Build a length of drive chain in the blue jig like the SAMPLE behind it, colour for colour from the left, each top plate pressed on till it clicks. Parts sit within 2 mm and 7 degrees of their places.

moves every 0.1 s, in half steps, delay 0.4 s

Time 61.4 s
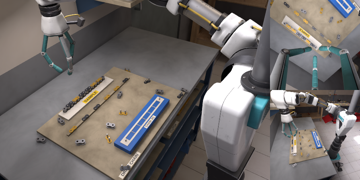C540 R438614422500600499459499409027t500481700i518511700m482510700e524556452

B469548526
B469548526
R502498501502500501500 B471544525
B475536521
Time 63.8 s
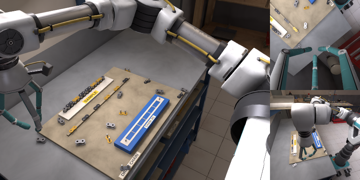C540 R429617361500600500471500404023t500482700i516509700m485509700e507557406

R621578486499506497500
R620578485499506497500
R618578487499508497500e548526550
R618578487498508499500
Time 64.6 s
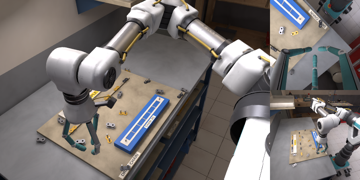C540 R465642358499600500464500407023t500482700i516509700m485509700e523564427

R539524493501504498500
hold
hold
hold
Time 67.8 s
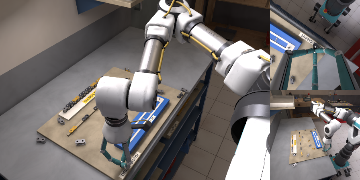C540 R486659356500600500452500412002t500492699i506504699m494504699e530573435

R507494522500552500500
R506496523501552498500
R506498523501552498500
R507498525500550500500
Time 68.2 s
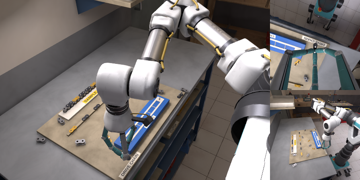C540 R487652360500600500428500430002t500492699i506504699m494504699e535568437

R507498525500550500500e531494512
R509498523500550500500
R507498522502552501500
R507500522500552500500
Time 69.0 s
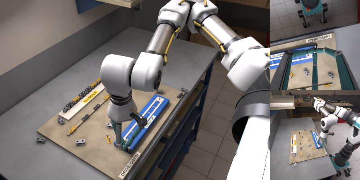C540 R489652369500600500402500480002t500492699i506504699m494504699e543566440

R507498522500550500500
R507498522500552500500e528496509
R509498523500552500500
R507498525500552500500
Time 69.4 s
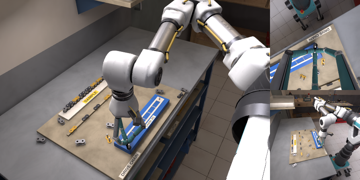C540 R490652373500600500400500508002t500492699i506504699m494504699e548567442

R509498523500552500500
R507498525500550500500
R506498523501550498500
R507498522501550498500
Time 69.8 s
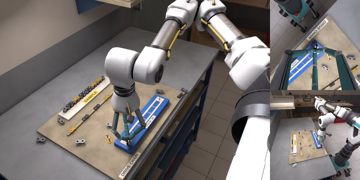C540 R491652377500600500407500536002t500492699i506504699m494504699e552566444

R507498522500552500500
R507498522502552501500
R507500522502550501500e527500507
R506506516502546501500e523500506
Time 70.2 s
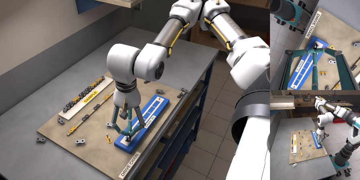C540 R492652381500600500418500557002t500492699i506504699m494504699e556566445

R505510511500534500500
R504512505500522500500i497498499m504496498
hold
hold
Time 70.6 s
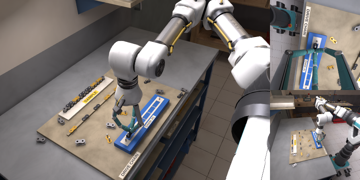C540 R493652385500600500440500580002t500492699i506504699m494504699e559567446

hold
hold
R501502498500490500500
R502504497500482500500
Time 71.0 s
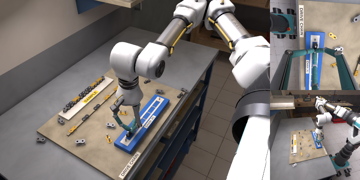C540 R494654386500600500450500587003t500492699i507504699m494503699e561567446

R502508497500482500500
R502510497
R501510498
R501510498
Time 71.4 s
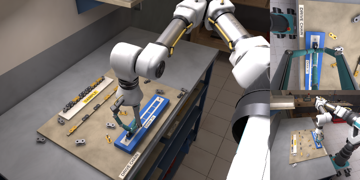C540 R494654386500600500449500586003t500492699i507504699m494503699e561567446

hold
R501504496
hold
hold
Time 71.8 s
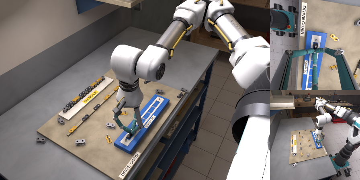C540 R494656386500600500443500582003t500492699i507504699m494503699e561568447

hold
R501500498499500502500
R501498498498500503500i497497499m505498499
R501498498495498504500
R502498497492498504500
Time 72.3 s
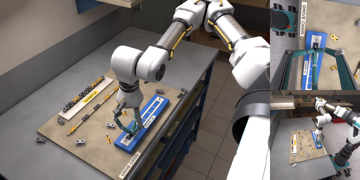C540 R494657386500600500443500582002t500492699i507504699m494503699e561569447

R502500497
hold
R499502497499500502500
R499502497
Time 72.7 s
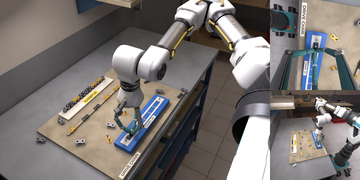C540 R494657386498600498443500582002t500492699i507504700m494503699e562569447

hold
hold
hold
Rt500501500i498499499m502498499
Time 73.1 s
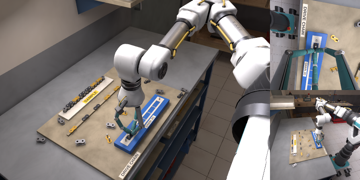C540 R494657386497600496442502582002t500492699i507503700m494503699e564571448

Rt500501500i500500501m501500500
Rt500499500i501501500m499501500
Rt500498500i502501500m498501500
Rt500497500m498501500
Rt500497500i503501500m497501500
Rt500492500i508505500m492505500
Rt500494500
hold
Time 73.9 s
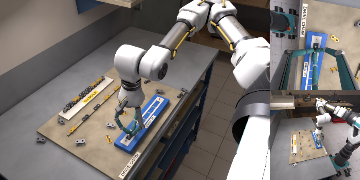C540 R494658386497600496442502582006t500490699i508504700m493504700e564571448

Ri501501500
R501492498m499500500
R501482498
R498472496500496500500
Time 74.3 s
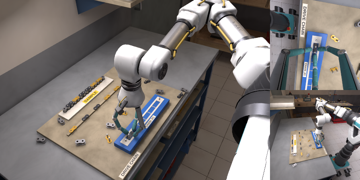C540 R494658386497600496442502582022t500482699i516509700m485509700e564571448

R493466495502490501500
R485470497502478501500
R475480497503468499500
R466490501503460499500e474492492
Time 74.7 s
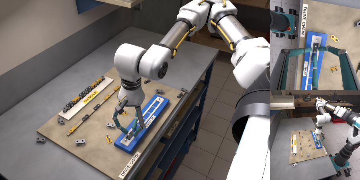C540 R494656386497600496442502582024t500482699i516509700m484509700e565571448

R460494499504456501500
R457496499504454501500
R457498499503454502500
R457498499502454501500
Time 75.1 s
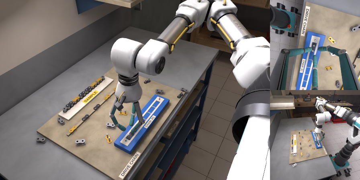C540 R491652386497600496433501574024t500482699i516509700m484509700e563569447

R457498499503454499500
R455498498504454501500
R455498498504454501500
R457506499504454501500
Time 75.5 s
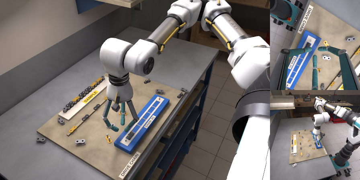C540 R485652387498600497417499555024t500482699i516509700m484509700e557567446

R460516499503454499500
R465524498503456499500e470512491
R471526497503464499500
R480520498502474501500
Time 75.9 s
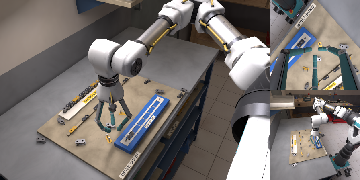C540 R477652387498600499405499532024t500482699i516509700m484509700e551568444

R489512498
hold
hold
hold
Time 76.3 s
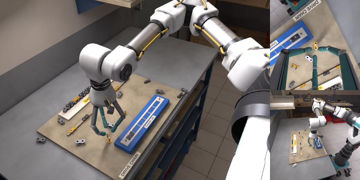C540 R472656387499600500401499510024t500482699i516509700m484509700e546570442

hold
R502508497501500498500t500504500i495497500m505497500
R505518496502500497500
R505526496t500504500i495497500
R502526497t500504500i495497500m505497500
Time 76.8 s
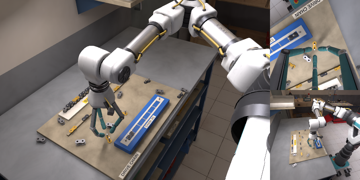C540 R471657387498600500400499506024t500482699i516509700m484509700e544571442

R502520497t500504500i495497500m505497500
R501512498t500504500i495497500m505497500
Rt500504500i495497500m505497500
R499502497t500504500i495497499m505497499
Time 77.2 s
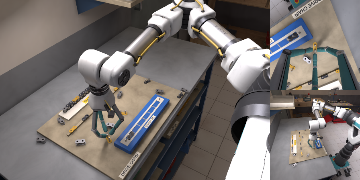C540 R471660387500600500400500506013t500486699i511506700m489506700e544572442

Rt500502499i496498498m503498498
Rt500503498i494497497m505497497
hold
Rt500503499i495498498
hold
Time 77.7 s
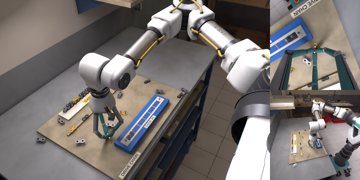C540 R472662387500600500400500506003t500491700i506503700m494503700e543573442

hold
R506486499500508500500
R512472501500516500500
R524446504500528500500
R535430505500536500500
R543432508500542500500
R548448509500546500500e551470511
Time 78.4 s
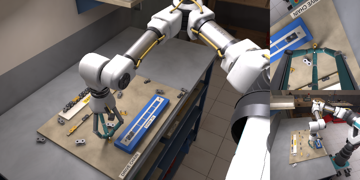C540 R472662387500600500400500508002t500491699i506503700m494503699e543573442

R549468510500546500500
R549484510501548498500
R549492510499548497500i496497498
R549496510499548497500
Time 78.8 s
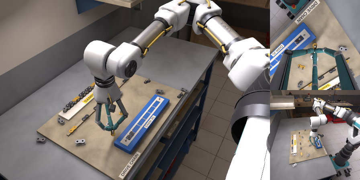C540 R477652389500600500404499527002t500491699i506503700m494503699e549569443

R549498510500546500500
R551498511500546500500
R551500511500546500500
R549502510500548500500
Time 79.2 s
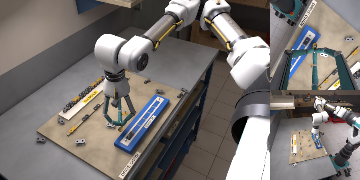C540 R485650391500600500414500551002t500491699i506503700m494503699e556566445

R543512508500546500500e546504507
R537522506501542498500e542508510
R527528504501530498500
R516526501501520498500m504497499
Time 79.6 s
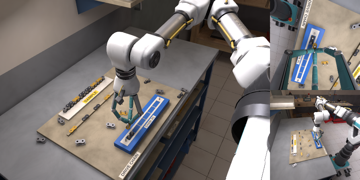C540 R493650393500600500430500571002t500491699i506503699m494503699e564567447

R507518500500510500500
hold
hold
hold
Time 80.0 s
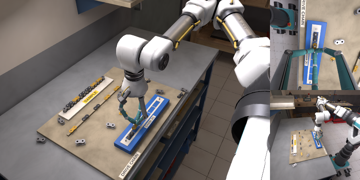C540 R498653394500600500446500584002t500491699i506503699m494503699e570568448

hold
R501500496502498501500
R501500496502496501500
R501504496
R499504497500496500500
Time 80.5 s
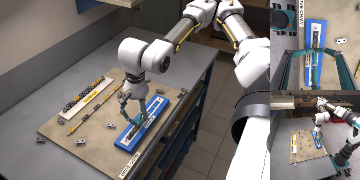C540 R499655394500600500449500586002t500490699i506503699m494503700e571569449

R499506497
R499506497
hold
hold
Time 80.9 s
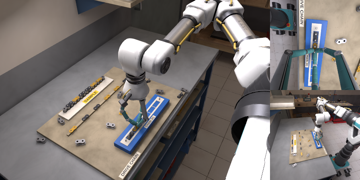C540 R499656394500600500448500585002t500490699i506503699m494503700e571569449

hold
Ri497498499m503498498
Rt500501500i499499500m501499500
Rt500499500i501500500m499500500
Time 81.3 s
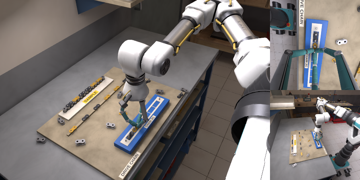C540 R499657394500600500447500585002t500490699i506503699m494503700e570570449

Rt500498500i501501500m499501500
Rt500498500i502501500m498501500
Rt500497500i502501500m498501500
Rt500494500i506504500m494504500
Rt500493500i508505500m492505500
Rt500496500
Rm497502500
R501496498
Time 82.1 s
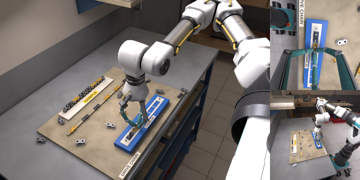C540 R499657394500600500447500585009t500487699i508504700m491504700e570570449

R501486498
R502472497
R501446496
R501422496
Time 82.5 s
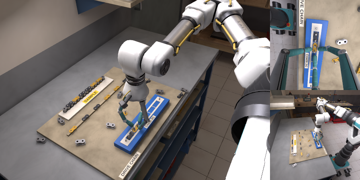C540 R499657394500600500447500585024t500482699i516509700m484509700e570570449

R499416497
R501424498
R501446498
R499468497
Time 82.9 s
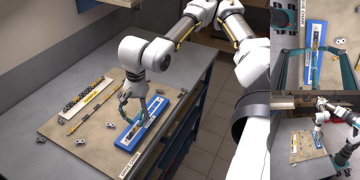C540 R499652394500600500447500585024t500482699i516509700m484509700e571569449

hold
hold
hold
hold
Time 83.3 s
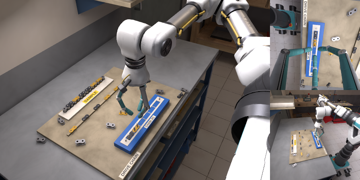C540 R499641394500600500447500585024t500482699i516509700m484509700e573564448

R503496499
R505496513502502501500e520502502
R512496535502506501500e543506505
R523496565503510502500e570512507
R538496592503514502500e596526508
R555498614502518501500e618538506
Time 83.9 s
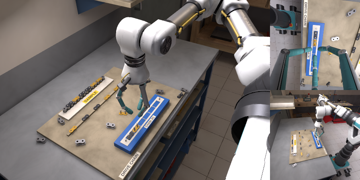C540 R499640394500600500447500585024t500482699i516509700m484509700e573563447

R570502624502520501500e631548500
R582506624501522498500e635550494
R590512616501520498500e631554486
R590514601501518498500
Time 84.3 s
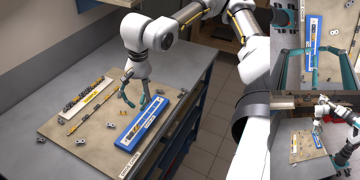C540 R502640403499600501451499587024t500482699i516509700m484509700e581564448

R584518580498516499500
R568516559498512499500
R548512536498510499500
R526504518
